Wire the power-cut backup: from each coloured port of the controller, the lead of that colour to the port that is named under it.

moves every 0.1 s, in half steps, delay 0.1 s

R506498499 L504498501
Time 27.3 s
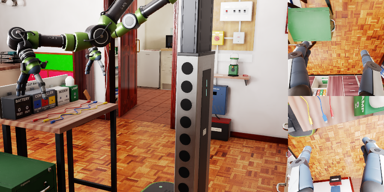C511 R418568776500600500415500552126t500425646i512574647m488574647e481483759 L383564565500600500585500448126t500575645i512426647m488426647e446505614

R506498499
hold
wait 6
R506498501500498502500t500501500i500499500m500499500
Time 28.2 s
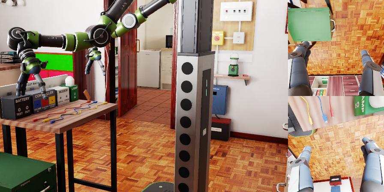C511 R418568776500600500415500552126t500425646i512574647m488574647e481483759 L384564565500600500585500448126t500575645i512426647m488426647e446505614

R502508504499490508500t500509500i500491500m500491500
R501522508496480519500t500512500i500488500m500488500
R502534514496464529500t500511500i500489500m500489500
R504538518497448539500t500510499i500490499m500490499
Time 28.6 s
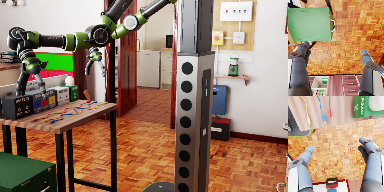C511 R418572777492600498410493543110t500436646i512562647m488562647e485489759 L383564565500600500585500448126t500575645i512426647m488426647e446505614

R514534516498434545500t500511500i500489500m500489500
R524528517500422546500t500511500i500489500m500489500
R542526513503414542500t500512500i500488500m500488500
R556524511509410537500t500511498i500489497m500489497
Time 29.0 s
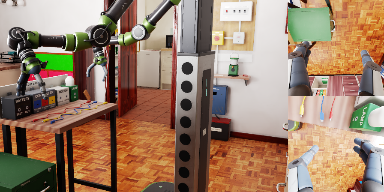C511 R420577780469594488405469503085t500448646i512550647m488550647e500504756 L384564565500600500585500448126t500575645i512426647m488426647e446505614

R569524507512408531500t500511494i500489493m500489493
R584520508515408524500t500512488i500488487m500488487
R596516506520408518500t500512485i500488486m500488486
R606512507524410511500t500511489i500489490m500489490
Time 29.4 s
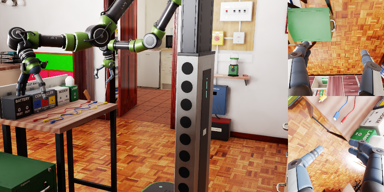C511 R432581781464590477424457452054t500463636i512534635m488534635e519516751 L384564565500600500585500448126t500575645i512426647m488426647e446505614

R614508510527412505500t500511494i500489495m500489495
R620506511528414499500t500511498i500490499m500490499
R625504515532416494500i500496500m500496500
R629502518533418488500t500507497i500495498m500495498
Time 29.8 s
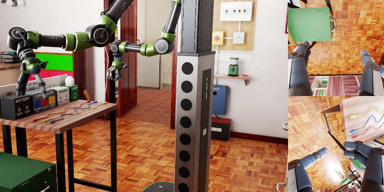C511 R452582783475594476459467415031t500476630i512523631m488523631e537523744 L384564565500600500585500448126t500575645i512426647m488426647e446505614

R630500524536422483500t500503500i500497500m500497500
R628500526536426479500t500507497i500494498m500494498
R616500526533438478500t500515492i500488495m500488495
R596500522528450480500t500502500i500498500m500498500
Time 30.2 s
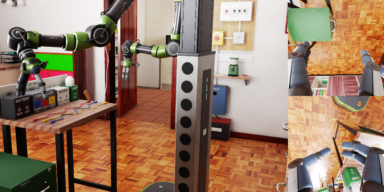C511 R474583787493599489498489401017t500484626i512518629m488518629e554525736 L384564565500600500585500448126t500575645i512426647m488426647e446505614

R560500515519470488500t500508497i500493498m500493498
R531500508509486493500t500492505i500504503m500504503
Rt500494504
hold
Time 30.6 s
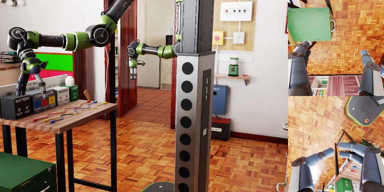C511 R481583789500600497511497401015t500484628i512516629m488516629e559525733 L384564565500600500585500448126t500575645i512426647m488426647e446504614

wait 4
R504498500
hold
hold
R504500501
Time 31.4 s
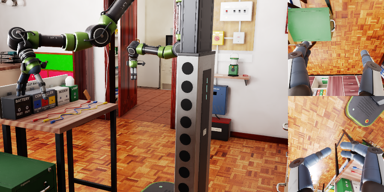C511 R482583789501600497511497401021t500481630i512518630m488518630e559525733 L384564565500600500585500448126t500575645i512426647m488426647e446504614

L502496500
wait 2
B501501502
B503505509
B506510520
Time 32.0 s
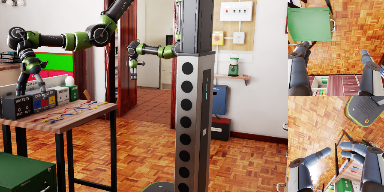C511 R480583788500600496512496401021t500481630i512518630m488518630e558525732 L384563563500600500586500449126t500575645i512426647m488426647e445504612

B509515530
B512520539
B515525548
B517529557
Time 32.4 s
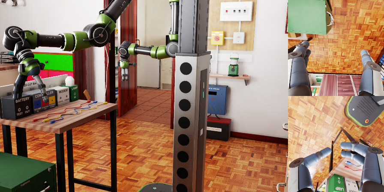C511 R459583776501600496523496403021t500481630i512518630m488518630e543525729 L390563541500600500591500459126t500575645i512426647m488426647e445504596

B518533563
B519536569
R504498498 B520538574
B521539577
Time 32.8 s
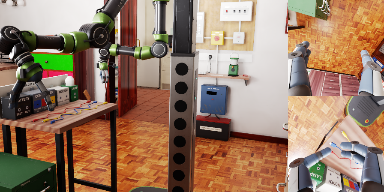C511 R425583746502600497543496410021t500481630i512518630m488518630e518525718 L406564503500600500598500479126t500575645i512426647m488426647e449504568

B522540579
B523541579
B522541579
B521540576
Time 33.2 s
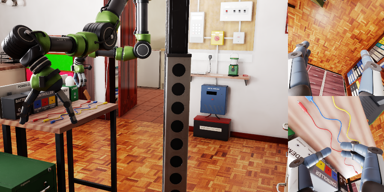C511 R395583705503600497563496423021t500481630i512518630m488518630e492525700 L435564464500600500600500503126t500575645i512426647m488426647e461504538

B520537573
B520535568
B518532562
B516528554
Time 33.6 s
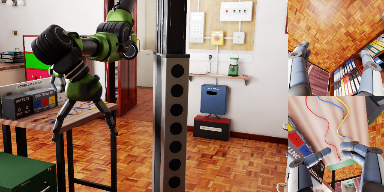C511 R378583663503600498578497437021t500481630i512518630m488518630e473525679 L467564436500600500597500524126t500575645i512426647m488426647e477505514

B513523547
B511518538
B508514528
B506509517
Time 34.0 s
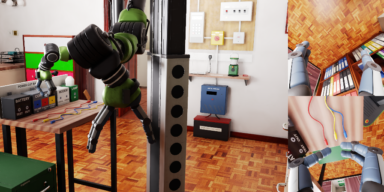C511 R372583639503600499585497447021t500481630i512518630m488518630e465525666 L487564424500600500594500535126t500575645i512426647m488426647e488505503

B503504508
hold
hold
hold
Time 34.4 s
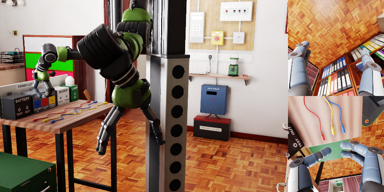C511 R371583637503600498586496448021t500481630i512518630m488518630e464525664 L490564423500600500593500536126t500575645i512426647m488426647e489505501

hold
hold
R503514506
R506532513
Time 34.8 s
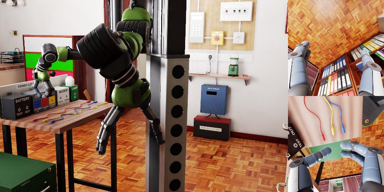C511 R371583636503600498586497448021t500481630i512518630m488518630e464525664 L490564422500600500593500536126t500575645i512426647m488426647e489504501

R509554525
R512572531
R512582533500502500500
R510584529
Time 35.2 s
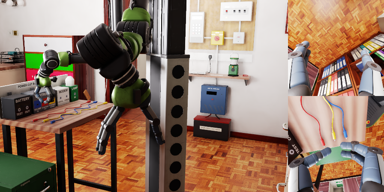C511 R373594641503600498585496448021t500481630i512518630m488518630e465525664 L490564423500600500593500536126t500575645i512426647m488426647e489504501

R504574518
R499560504
R496540499
R496524497
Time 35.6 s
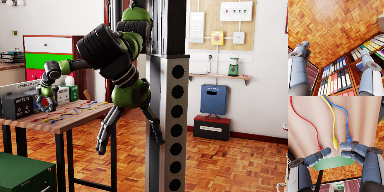C511 R373606642503600499585496448021t500481630i512518630m488518630e464525664 L490564422500600500593500536126t500575645i512426647m488426647e489504501

R498512498
hold
hold
hold
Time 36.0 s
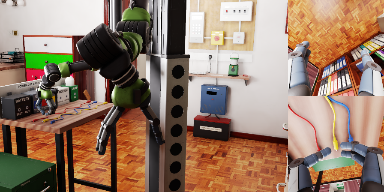C511 R373607642503600498585496448021t500481630i512518630m488518630e463525663 L490564422500600500593500536126t500575645i512426647m488426647e489504501

R502516502500492500500
R502532502500486500500
R500542502500486500500
R500542502
R500534502
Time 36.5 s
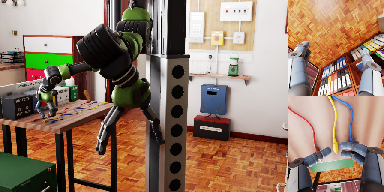C511 R372612641503600499588496453021t500481630i512518630m488518630e462525663 L490564422500600500593500536126t500575645i512426647m488426647e489504501

R502526502
R500516502
hold
hold
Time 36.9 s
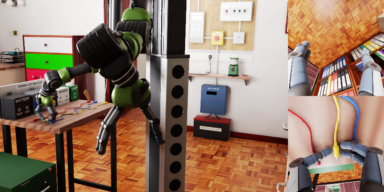C511 R372615642503600499589497454019t500482628i512518630m488518630e460525662 L490564423500600500593500536126t500575645i512426647m488426647e489504501

hold
R504506501t500498502
Rt500502502i500496501m500496501
Rt500503502
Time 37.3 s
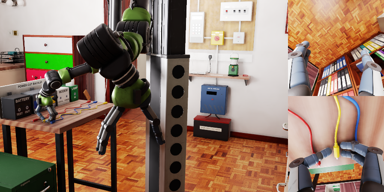C511 R372616642503600499589497454019t500482628i512518630m488518630e461525662 L490564422500600500593500536126t500575645i512426647m488426647e489504501

Ri500495500m500495500
Rt500504501i500495500m500495500
Rt500504501i500495500m500495500
Ri500495500m500495500
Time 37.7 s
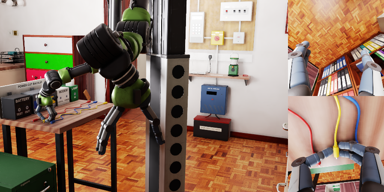C511 R372615642503600499589497454010t500486628i512513631m488513631e460525662 L490564422500600500593500536126t500575645i512426647m488426647e489504501

Rt500501499i500498498m500498498
Rt500506496i500494496m500494496
Rt500511492i500490493m500490493
Rt500512492i500490494
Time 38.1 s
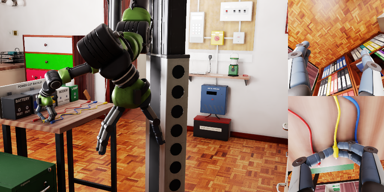C511 R372616641503600499589497454007t500487627i512511630m488511630e460525662 L490564422500600500593500536126t500575645i512426647m488426647e489504501

Rt500512494
R502490504t500511494i500490495
R504476501
R504454501498498500500t500509496i500491496m500491496
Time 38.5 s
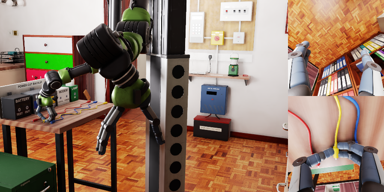C511 R373615642503600499589497454006t500488626i512511630m488511630e461525663 L490564422500600500593500536126t500575645i512426647m488426647e489504501

R508436499500496500500t500506498i500493497m500493497
R525428489500492500500i500493496
R545430476500490500500t500507497
R578456460500486500500t500508496i500492496m500493496
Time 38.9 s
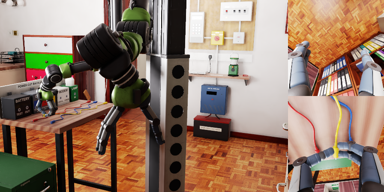C511 R375605640503600499590497457006t500488628i512511630m488511630e467525665 L490564422500600500593500536126t500575645i512426647m488426647e489504501

R598486447500482500500t500509494i500491495m500492495
R593526452498482500500t500511493i500490494m500491494
R572556465498484500500m500490494
R542572481498490498500i500489494
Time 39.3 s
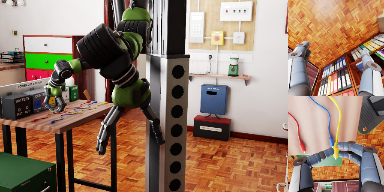C511 R389604632503600499594497465006t500488627i512511630m488511630e475523672 L490564422500600500593500536126t500575645i512426647m488426647e489504501

R521570491500494498500t500508496i500492496m500492496
R508550497t500507497m500493497
R504530500
hold
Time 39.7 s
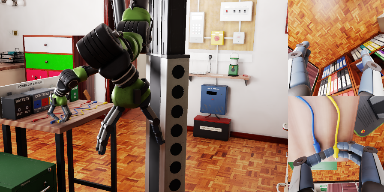C511 R393614630504600500595497469006t500488628i512511630m488511630e473524671 L490564422500600500593500536126t500575645i512426647m488426647e489504501

Rt500508496
R500500502m500493496
hold
hold
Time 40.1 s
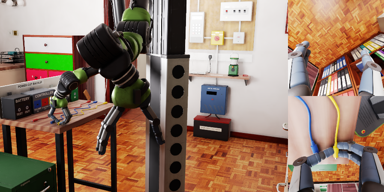C511 R393615630503600499595497469006t500488628i512511630m488511630e472524671 L490564423500600500593500536126t500575645i512426647m488426647e489504501

hold
Rt500506497i500494497m500494497
Rt500502499i500498499m500498499
Rt500499500i500501500m500501500
Rt500498500i500502500m500502500
Rt500497500i500503500m500503500
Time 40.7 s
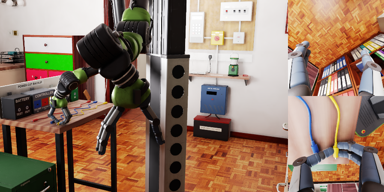C511 R393615630503600499595497469009t500486628i512512631m488512631e472524671 L490564422500600500593500536126t500575645i512426647m488426647e489504501

Rt500496500i500504500m500504500
Rt500494501i500506500m500506500
Rt500496501i500504500
hold
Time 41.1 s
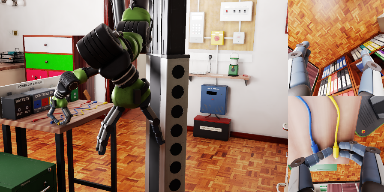C511 R393615630503600499595497469018t500482628i512517631m488516631e472524671 L490564422500600500593500536126t500575645i512426647m488426647e489504501

Rt500498501
hold
R500492502
R500480502t500498502
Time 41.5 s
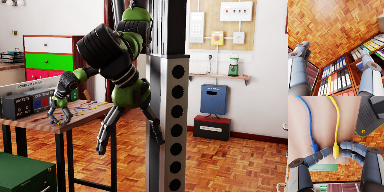C511 R393615630503600499595497469021t500480629i512518631m488519631e472524671 L490564422500600500593500536126t500575645i512426647m488426647e489504501

R499462504t500499501
R495448507
R474436517500502500500t500501499
R445434529500506500500
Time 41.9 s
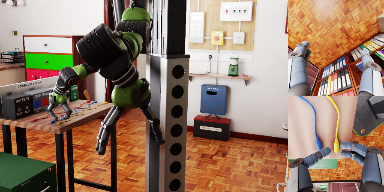C511 R392607631503600499595497469022t500479630i512518631m488519631e474523672 L490564422500600500593500536126t500575645i512426647m488426647e489504501

R405452544500510500500
R378476558500512500500
R369494563500512500500
R374502560500512502500
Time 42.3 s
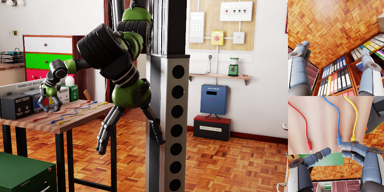C511 R374602639504600499593496463021t500480629i512518631m488519631e466525665 L490564422500600500593500536126t500575645i512426647m488426647e489504501

R399514543500510502500
R426524523
R459528507
R480522499
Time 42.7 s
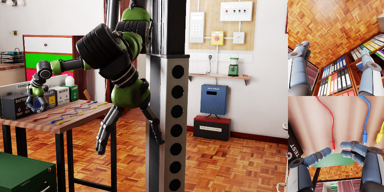C511 R359605644504600498591496459021t500480629i512518631m488519631e453525660 L490564423500600500593500536126t500575645i512426647m488426647e489504501

R494514497
hold
hold
hold
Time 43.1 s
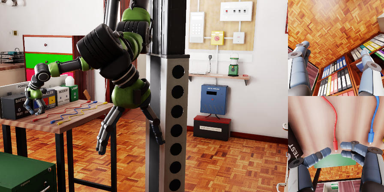C511 R358607643503600499591497459021t500480629i512518631m488519631e452525660 L490564422500600500593500536126t500575645i512426647m488426647e489504501

hold
R500514502500502500500
R502530500
R502540500500502500500
R502542502
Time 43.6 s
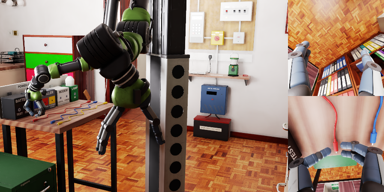C511 R358611643503600499591497458021t500480629i512518631m488519631e450525659 L490564422500600500593500536126t500575645i512426647m488426647e489504501

R500536502
R500528502
hold
hold
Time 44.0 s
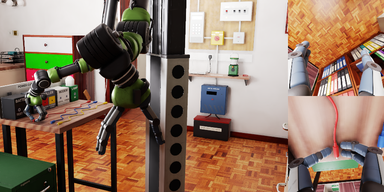C511 R358616643503600499591497458020t500481628i512518631m488519631e448524659 L490564422500600500593500536126t500575645i512426647m488426647e489504501

Rt500499502
R504506501t500498502
hold
Rt500498503
Rt500503502i500495500m500495500
hold
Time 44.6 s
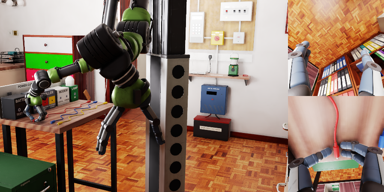C511 R358615643502600499591498458019t500482628i512518631m488518631e448524659 L490564423500600500593500536126t500575645i512426647m488426647e489504501

Rt500504501i500495500m500495500
Rt500504501i500495500m500495500
Rt500504501i500495500m500495500
Rt500499501i500499500m500498500
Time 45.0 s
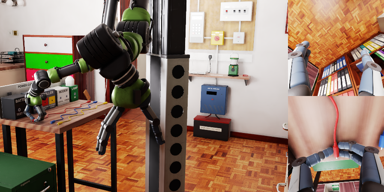C511 R357615643502600499591498458009t500486629i512512631m488513631e448524659 L490564422500600500593500536126t500575645i512426647m488426647e489504501

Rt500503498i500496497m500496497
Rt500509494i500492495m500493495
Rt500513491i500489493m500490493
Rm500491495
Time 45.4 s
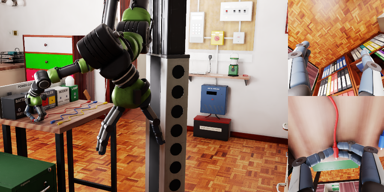C511 R358616643503600499591497458007t500488627i512511630m488511630e448524659 L490564422500600500593500536126t500575645i512426647m488426647e489504501

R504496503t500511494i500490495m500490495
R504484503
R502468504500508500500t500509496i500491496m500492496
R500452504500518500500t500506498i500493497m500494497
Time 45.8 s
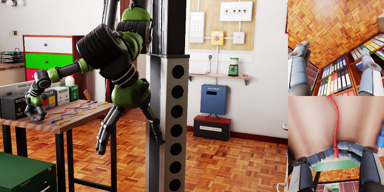C511 R358614643503600499590497457006t500488627i512511630m488511630e449525659 L490564422500600500593500536126t500575645i512426647m488426647e489504501

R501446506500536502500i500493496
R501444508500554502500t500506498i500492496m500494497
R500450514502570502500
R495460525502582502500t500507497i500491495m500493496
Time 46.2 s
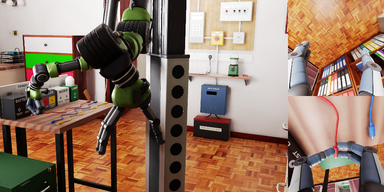C511 R358605644502600498575498434004t500489627i512511631m488511630e450525659 L490564422500600500593500536126t500575645i512426647m488426647e489504501

R493472537504588501500t500508496i500490494m500491496
R492486545504592501500t500509495i500489493m500490495
R492494551506592501500t500510494i500488492m500490494
R493498553506592501500i500487492m500489493
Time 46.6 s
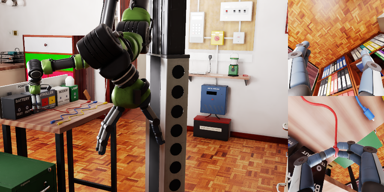C511 R357602652500600500525500403004t500490626i512511631m488510631e443524657 L490564422500600500593500536126t500575645i512426647m488426647e489504501

R489500554506590499500
R484504550504584500500
R477508543504570500500
R472512534502554500500
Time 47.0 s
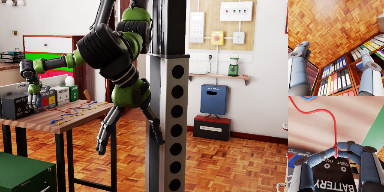C511 R354602659500600503482503402003t500490626i512510631m488510631e432521656 L490564422500600500593500536126t500575645i512426647m488426647e489504501

R473514526502536498500
R478512517
R485510512500508500500
hold
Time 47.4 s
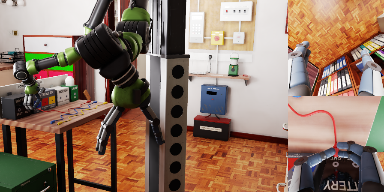C511 R350605662502600503466504406003t500490626i512510631m488510631e423517656 L490564422500600500593500536126t500575645i512426647m488426647e489504501

hold
R502500502500500500500t500509496i500487491
hold
hold
R493498505503500506500
